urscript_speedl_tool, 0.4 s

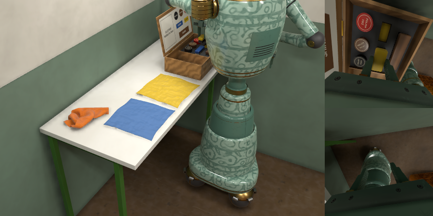R 638 1043 1971, 0 100 0, 92 0 -39, 64. L 256 922 2143, 0 100 0, 88 0 -47, 31. Base. Camera 1075, 0 57 82, 100 0 0

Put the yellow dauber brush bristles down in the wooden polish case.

speedl(in_tool([0.000, 0.000, 0.000, 0.00, 0.00, 0.00]), a=5) # right
rq_move(107) # right
speedl(in_tool([0.133, 0.012, 0.032, -0.01, -0.02, 0.02]), a=5) # left
rq_move(254) # left
set_base([0.000, 0.000, 0.000])
